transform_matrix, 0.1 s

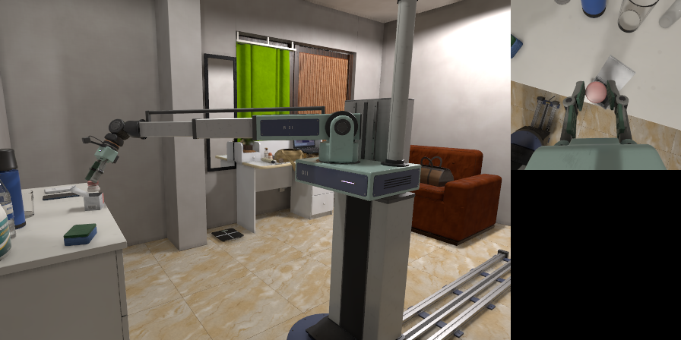R 830 -561 978, 55 18 -82, 31 -95 0, 37. Base. Camera 923 765 1212, -54 -82 -17, -84 55 0
matrix: 0.779 0.308 0.547 0.830 0.252 -0.951 0.176 -0.561 0.575 0.001 -0.818 0.978; gripper: 0.037
base: 0.000 0.000 0.000

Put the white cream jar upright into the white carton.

matrix: 0.780 0.309 0.544 0.830 0.257 -0.951 0.173 -0.573 0.571 0.005 -0.821 0.978; gripper: 0.034
